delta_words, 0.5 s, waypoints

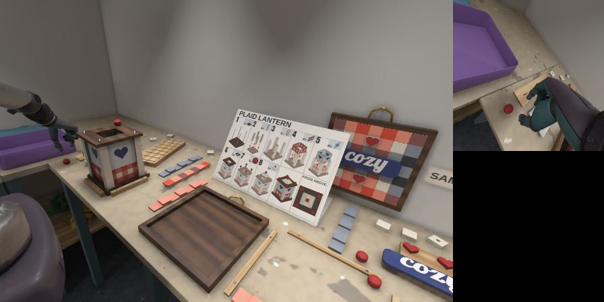R -661 382 829, 0 100 -1, 14 1 99, 22, tips 15 21 124, 15 73 125, 6 44 74, -10 40 66, -22 39 60. Base. Camera 466, 2 41 91, 100 -4 0

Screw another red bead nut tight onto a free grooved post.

R left 18 down 28 away 1 tipaway 1 ccw 3 open 1t500500500i499500500m500499500r500500500l500500500 B500500500
